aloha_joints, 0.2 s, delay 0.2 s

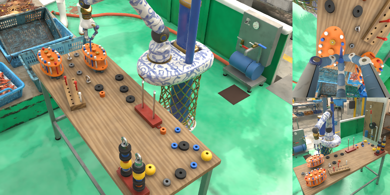R joints 15 28 -43 99 22 61 -48, 377 -334 267, 1 0 -100, 96 -29 1, 9, tips 0 -14 144, 11 6 143, -10 6 144. Torso joints 577. Base. Camera 1098 1300 1326, -44 -60 -67, -82 58 1
[0.254, 0.490, -0.742, 1.721, 0.380, 1.073, -0.830, 0.06, 0.000, -0.014, 0.144, 0.011, 0.006, 0.143, -0.010, 0.006, 0.144, 0.577, 0.000, 0.000, 0.000]

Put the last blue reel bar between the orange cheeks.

[0.480, 0.530, -0.740, 1.645, 0.394, 1.117, -1.035, 0.08, 0.000, 0.008, 0.131, -0.015, -0.009, 0.124, 0.016, -0.009, 0.124, 0.577, 0.000, 0.000, 0.000]
